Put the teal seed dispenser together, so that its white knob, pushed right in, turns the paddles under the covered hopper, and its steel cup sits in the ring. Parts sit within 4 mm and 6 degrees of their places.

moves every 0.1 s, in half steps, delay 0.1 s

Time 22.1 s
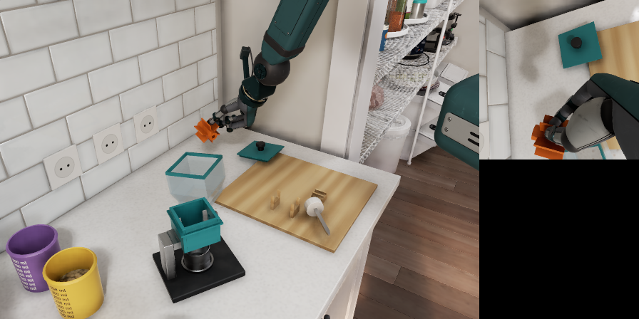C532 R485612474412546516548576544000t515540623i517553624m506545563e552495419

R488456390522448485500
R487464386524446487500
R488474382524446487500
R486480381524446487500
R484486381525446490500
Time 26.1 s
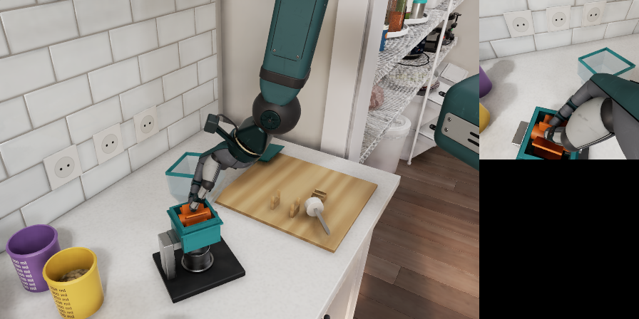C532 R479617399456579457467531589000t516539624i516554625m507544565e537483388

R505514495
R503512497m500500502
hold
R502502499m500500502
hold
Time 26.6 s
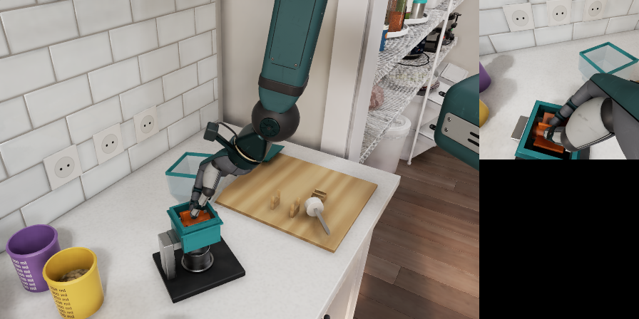C532 R480620398457579456467531589000t516539624i516555625m507544568e536486388

hold
R500500498500500500500t500501500
R501498496i500499500
R503498495t500499500i500501500
R504496493t501497500i500503500
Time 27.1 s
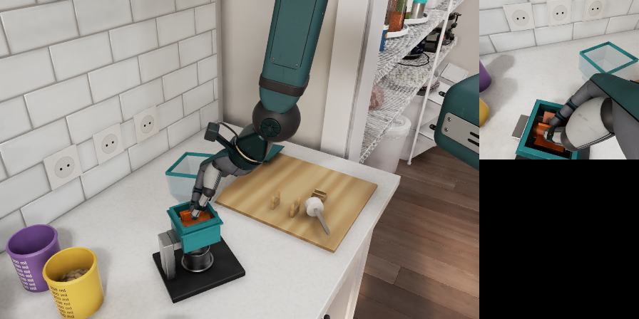C532 R480619397457579456467532589000t516538624i516555626m507544570e536486388

R504496493500498500500
R503498495
Rt500500499m500500499
Rt500501500
hold
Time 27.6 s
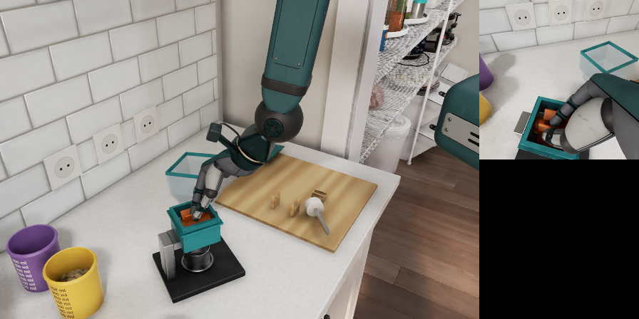C532 R481619396457579456466531589000t517536624i516558625m507544569e536485387

hold
R504480501t499500500m500500502
R506460501
R508450502500502500500t499499500m500500502
R508450502m500500502
R504468501m500500502
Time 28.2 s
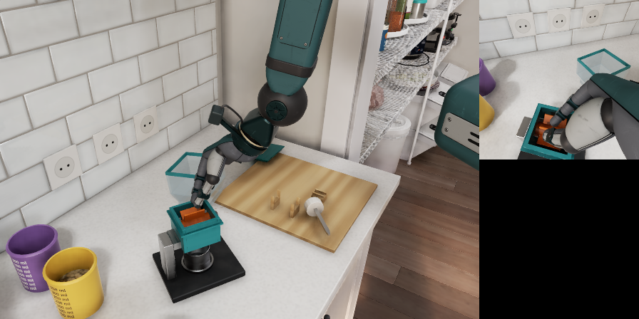C532 R482611396457579456467531589000t516536624i516558625m507544571e539478386

Ri499501500m500500502
Rm500500502
R500500500
Rt499499500
Rt499494501i500507501m499500504
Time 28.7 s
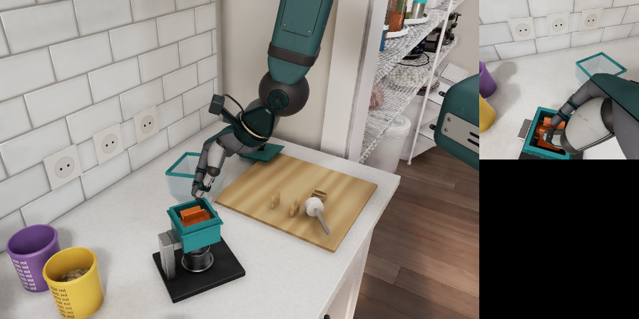C532 R482608396457579456467531589001t516535624i516559626m507544574e541475386

Rt499481503i499522503m499502520
Rt500466502i501532502m497522542
Rt500462498i503535498m497555545
Rt501470496i506526496m499553530
Rt500483496m501537509
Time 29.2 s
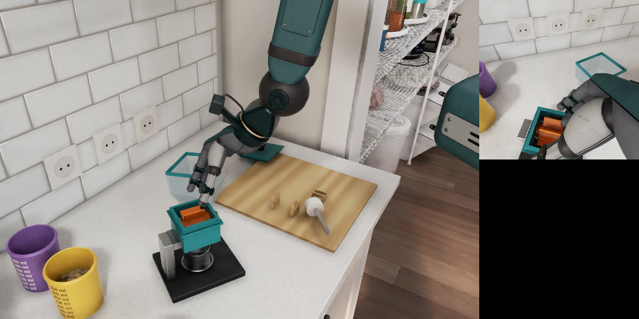C532 R482608396457579456467531589072t515499626i517596627m503577623e541475386

Rm501519500
hold
hold
hold
R511490507496506499500t500501500i500499500m500499499
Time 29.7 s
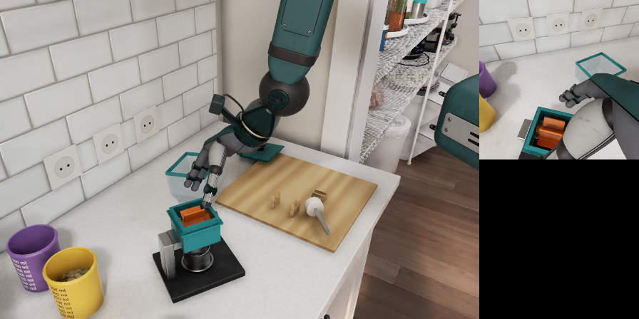C532 R482608396457579456467531589096t515488623i521605624m504606626e541475386

R525480514493514496500t500504501i500497501m500496500
R551486527487522493500
R573498538484532490500t500505501i500495501m500494500
R590512546482540489500t500507502m500499500
R598522553480546489500t500514503i500491502m500497501
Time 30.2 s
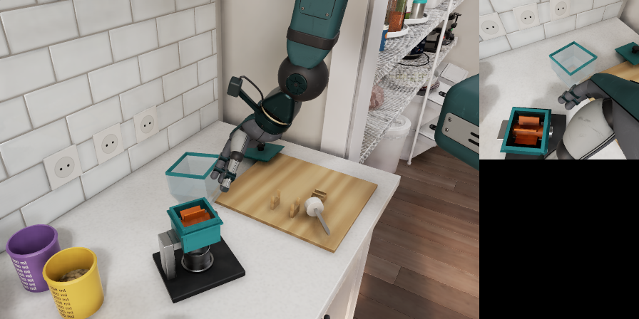C532 R495606403452577457488542590093t515493624i521600626m504601625e546470389

R602528556480550489500t500503500i500498500m500499500
R602530554480552489500t500509501i500495501m500495500
R602534554480552489500t500497499i500500499
R602536556480554489500t500501499i500493499m500490500
R599538557480556489500t500498499m500495500
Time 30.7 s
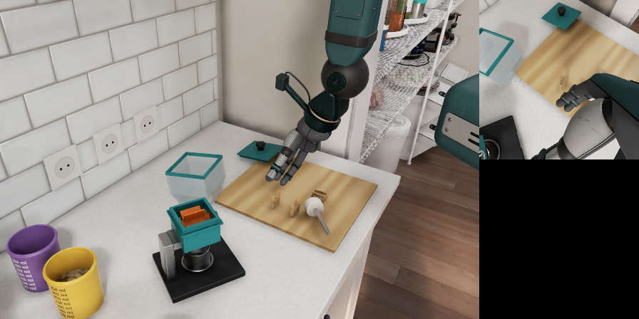C532 R521614417441575468533558575079t515501626i521594626m504597625e552471403

R599542557480556489500t500505499i500494499m500495500
R600544555482558491500t500507500i500496500m500495500
R594546554482558491500t500508500i500495500
R583548549483552492500t500503500m500495500
R568548543485544492500t500502500i500496500m500495500
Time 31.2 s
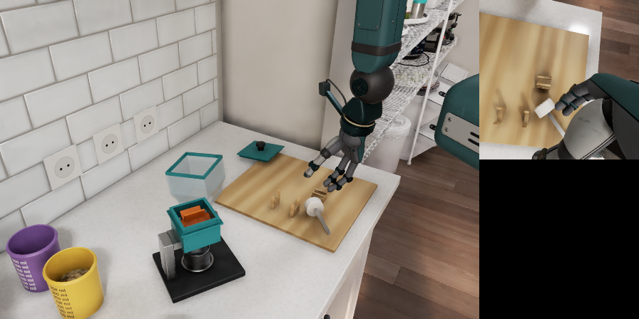C532 R546625432436576488569563536063t515508625i521585625m504587625e562478420

R542544531489532495500t500502500m500495500
R518536519493518496500t500503500
R506520510497508497500
Rt500501500i500498500
R502500500t500508499i500493499m500496499
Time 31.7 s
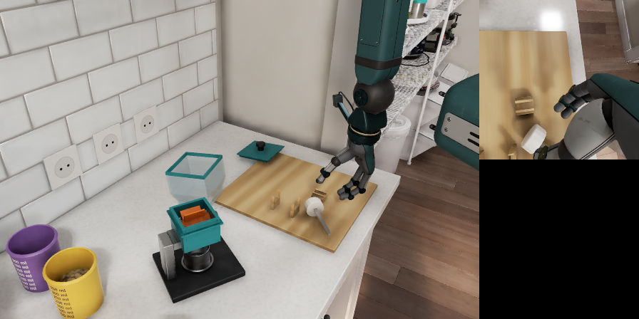C532 R553634438437578496577562515056t515511625i521582625m504582626e567487428

R502500500500500500500t500502500i500497500m500498500
R498502500t500500499i500502500m500501500
R490512498501502502500t500497500m500502500
R480524497503504503500
R472534497503504503500
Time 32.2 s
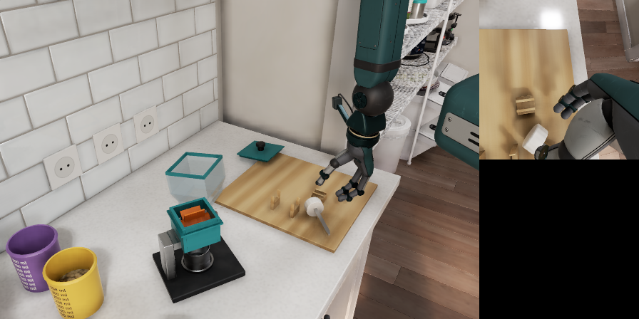C532 R552636437437577497576563515053t515513624i521581625m504581625e566489428

R470536497503502503500
R476530498501502502500
R482522498t500505500i500495500m500495500
R492514500i500498500m500499500
R498510501t500505500i500496500m500496500
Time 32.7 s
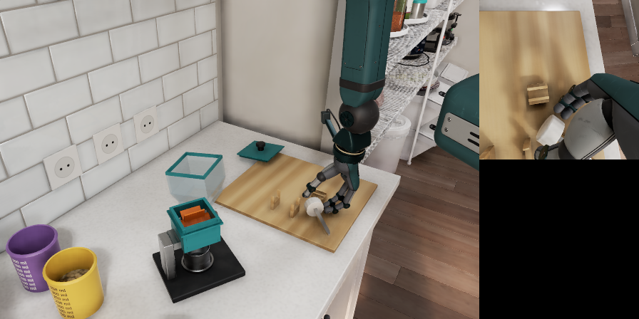C532 R546644437435576499575564514050t515514624i521579625m504579625e560497427

R500506500t500504500i500495500m500495500
Rt500504500m500495500
Rt500504500i500495500m500495500
Rt500504500i500495500m500495500
Rt500504500
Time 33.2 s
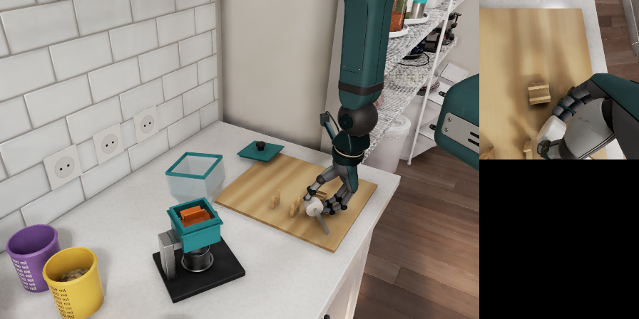C532 R546645437435576499575564515038t515520624i521573625m504573625e560499428

Rt500501500i501495500m500495500
Rt500502500i500499500m499500500
Rt500507498i500497499m500499499
R500498500t501513497i500495498m500498498
R500482500t501514497i500493498m500496499
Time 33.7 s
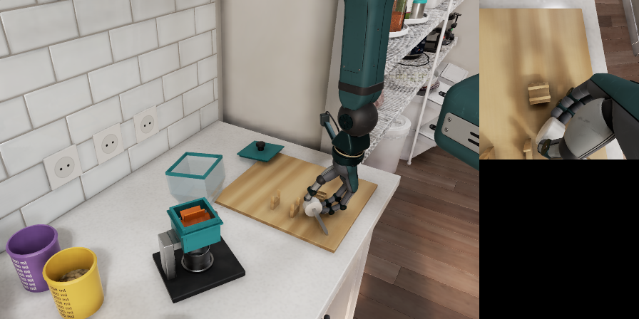C532 R546645437435576499575564515033t515522624i521570625m504571625e560499428

R500464500i500492499m500495499
R500454500t500507499
R500458500t500504500i500496500m500497500
R500474500t499496502i500500501m500498501
Rt499497502i500499501m500498501
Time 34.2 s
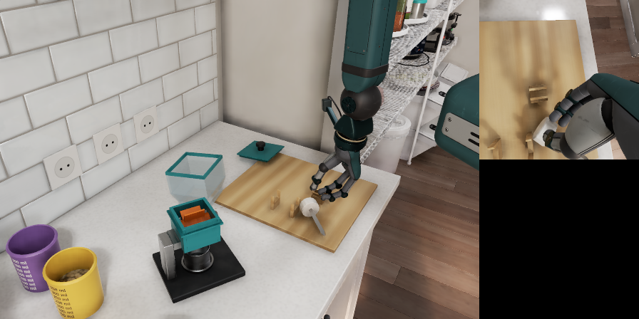C532 R546636437435576499575564515014t516535622i521561624m504566624e561490426

Rt499499502i500499501m500497501
Rt500502501i500497501m500496501
Rt500504500i500496500m500495500
Rt500505500i500495500m500495500
Rt500504500i500494500m500494500
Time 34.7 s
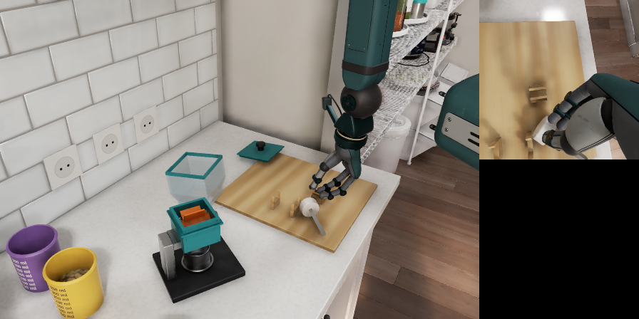C532 R546635437435576499575564515010t515534624i521559625m504560625e562489425

Rt500504500i500495500m500495500
Rt500504500i500494500m500495500
R500496500500494500500t500504500m500494500
R500492502502480499500t500504500
R499488504504462499500t500504499i500496499m500498499
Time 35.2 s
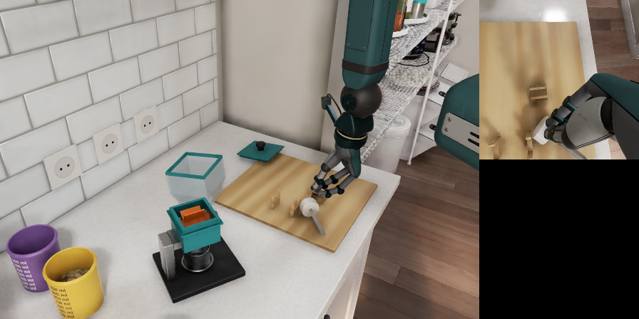C532 R545635437436576497575564518000t516540625i521552626m504552626e562489425

R498482501507448498500t500509497i499493497m500497498
R494480501507442496500t501512496i499491497m500497498
R492482500507440496500t501514495i499491496m500496498
R490482498507440496500t502513495
R488482497505440495500t502511496
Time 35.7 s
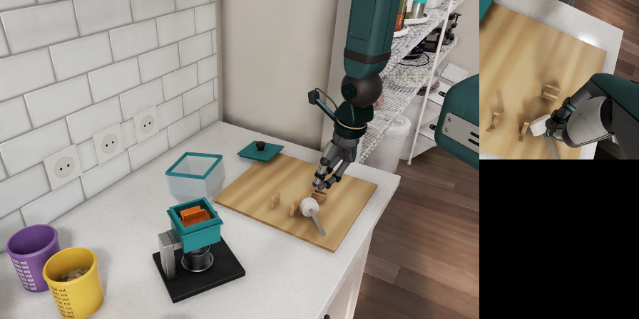C532 R545630436446579471558559556000t514543624i521551626m504549624e564485425

R487486495505440495500t502512496i499491496
R485486494507440496500
R483486494507440496500
R483488492507438496500
R482490489507440496500
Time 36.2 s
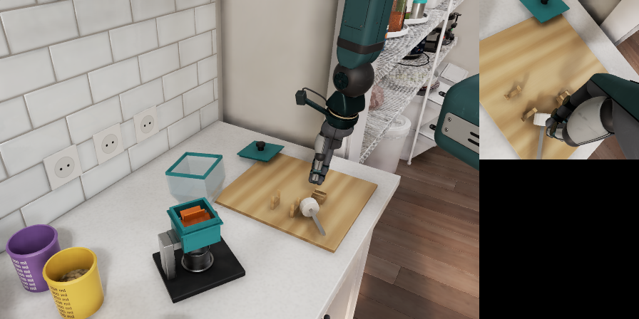C532 R542626434473584453520553583000t514544624i521551626m504549624e563481423

R482490489507440496500
R482488489508440494500
R482490489508440494500
R482492488510440494500
R483492486509440496500
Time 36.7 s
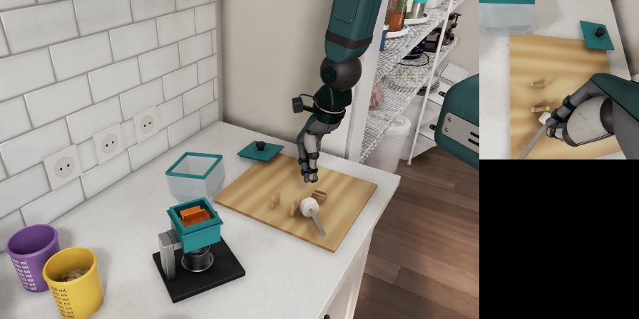C532 R539624432506588453473546584000t514544624i521551626m504549624e561479419

R483492486510440494500
R483492486508440494500
R483492486508440494500
R483494486510440494500
R483494484510440494500
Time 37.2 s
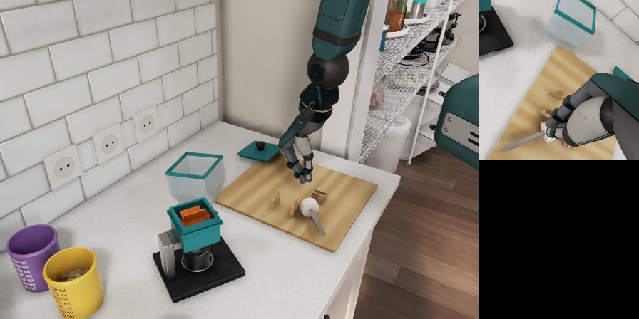C532 R535622429533590472432543560000t514544624i521551626m504549624e557477414

R483494484510440494500
R485496484510440494500
R486496482512440495500
R488496483512440495500
R488496483512440495500
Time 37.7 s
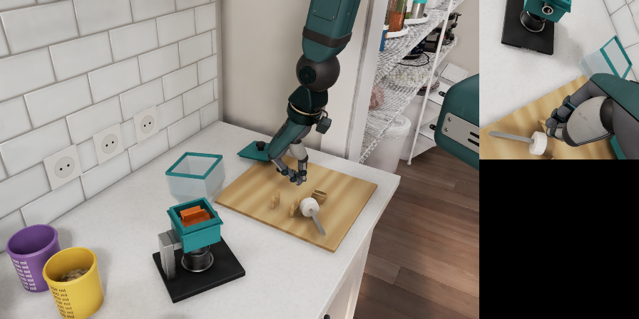C532 R532621426544590504411543518000t514544624i521551626m504549624e553476409

R488496483512442495500
R488498483512442495500
R490498483512440495500
R490498483512440495500
R489498485512442495500
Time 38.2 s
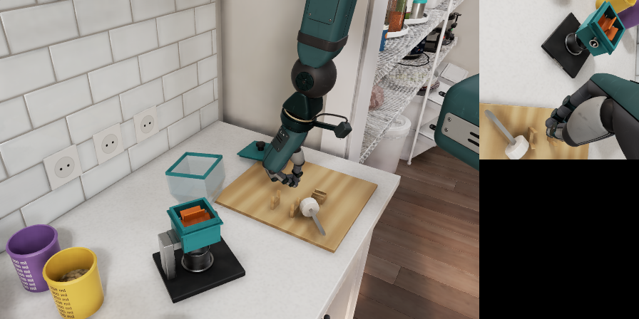C532 R528620423536585538417548473000t514544624i521551626m504549624e550475403

R491500486512442495500
R492500484514440495500
R491500486514440495500
R491500487514442495500
R493502488514442495500
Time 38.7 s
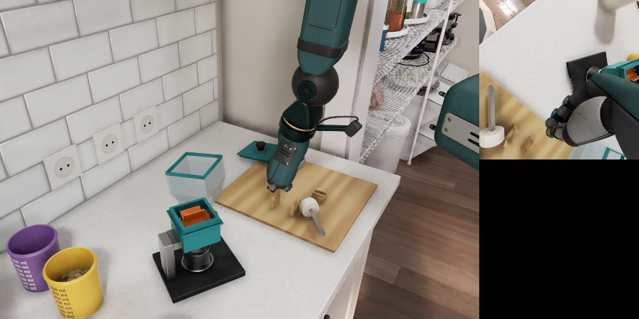C532 R525619420512577562445557439000t514544624i521551626m504549624e547475398

R493502488515440496500
R491502487515440496500
R492502490516442494500
R492504492515442496500
R492506492517442496500
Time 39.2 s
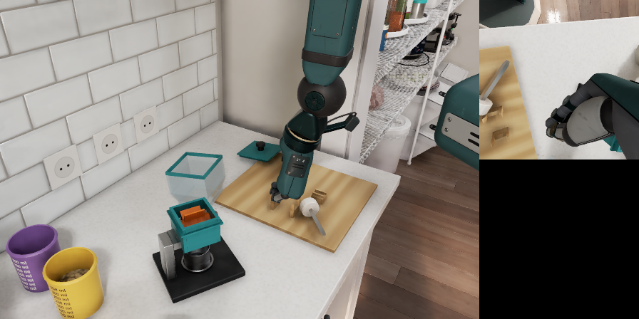C532 R521620417477567570486569429000t514544624i521551626m504549624e545476395

R490506491518442494500
R491506494516446494500
R493506496514456495500
R497504497511470498500
R498502500504486499500
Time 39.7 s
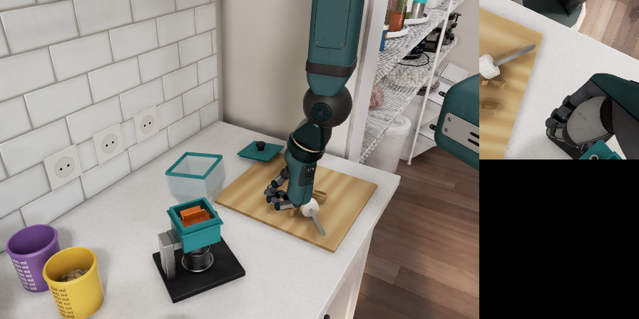C532 R517621415448560561521578442000t514544624i521551626m504549624e543478394

hold
R502500500500500500500
hold
hold
R500500500
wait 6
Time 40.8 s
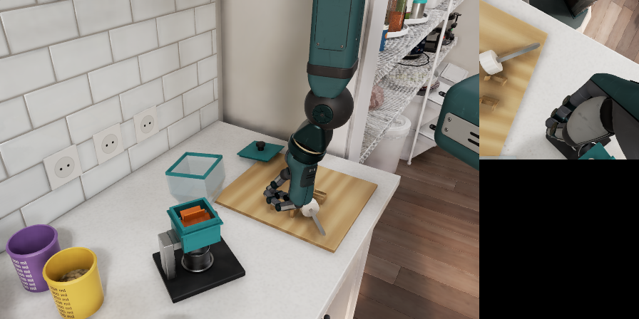C532 R517621415446559560524579443000t514544624i521551626m504549624e542479394

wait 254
R503500503496516501500t502514494i499489495
R507500506489532502500t503517492i498486494m501495498
R508500508485548503500t502512495i499491496m501498499
R510500509483558504500t501500499i500500499m500504500
R512500511481562504500t501492501i501508501m500508501
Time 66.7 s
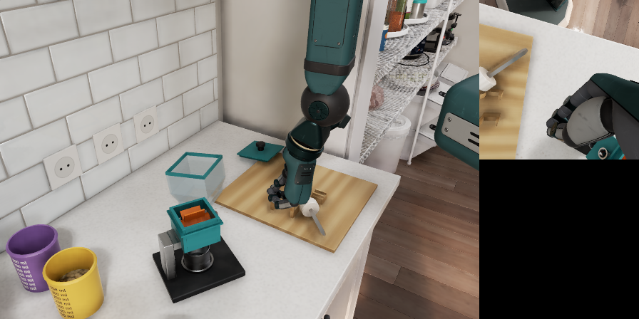C532 R519621416462564567505574433000t514544623i521552626m505550625e543478395

R512500511481564502500i500506500
R509502513483564502500t501492501i500506500m500507501
R509502513485564504500t500494500i500504499m500505500
R511500513485564503500t500496500i500503500
R511500515485564503500t500496500i500503500m500503500
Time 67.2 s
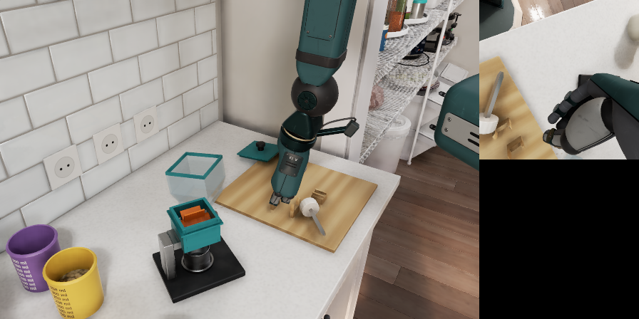C532 R524622419502575566460562432010t515534624i521560625m504560625e545478398

R511502515485564503500
R511502515485566503500t500497500i500503500m500503500
R510500517487566503500i500502500
R512502517487564501500t500497500i500503500m500503500
R512502517487564501500t500498500
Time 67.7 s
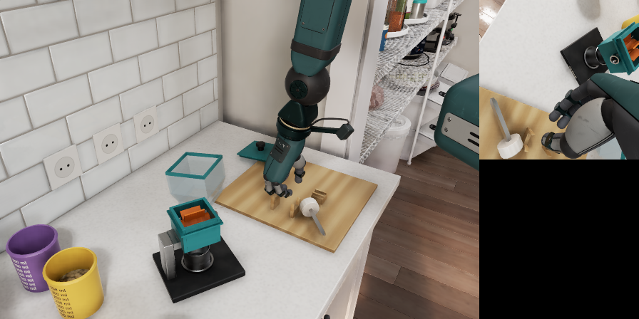C532 R528623423533582546427553457017t515531624i521563625m504563625e547478402

R515502516489566502500t500498500i500502500m500502500
R515502516489566502500
R514502518489564502500t500497500i500502500m500502500
R516504518491564502500t500498500
R516504518491566502500t500497500i500503500m500503500
